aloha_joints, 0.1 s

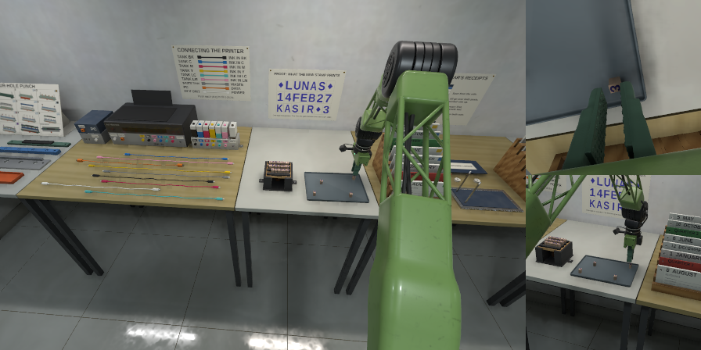R joints 10 54 86 0 40 -101, 961 -165 40, 0 1 -100, 100 1 0, 17. Torso joints 643. Base. Camera 25 201 794, 76 5 -64, 7 -100 0
[0.183, 0.951, 1.500, 0.007, 0.695, -1.771, 0.16, 0.643, 0.000, 0.000, 0.000]

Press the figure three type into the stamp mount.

[0.182, 0.950, 1.501, 0.004, 0.693, -1.767, 0.16, 0.643, 0.000, 0.000, 0.000]
